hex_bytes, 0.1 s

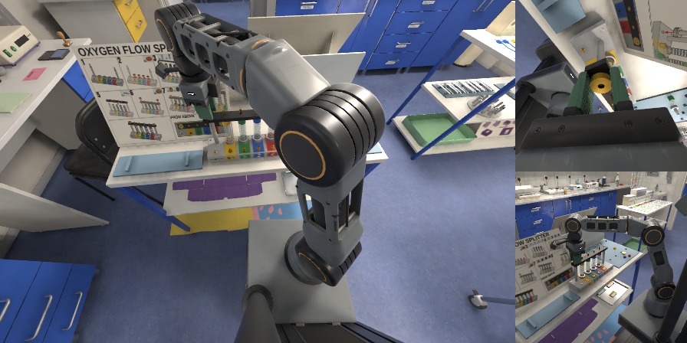R -142 328 400, 0 100 1, 16 -1 99, 26. Base. Camera 495, 0 86 52, 100 0 0

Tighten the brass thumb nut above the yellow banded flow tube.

8008008007F97F8ACCCA4800800800
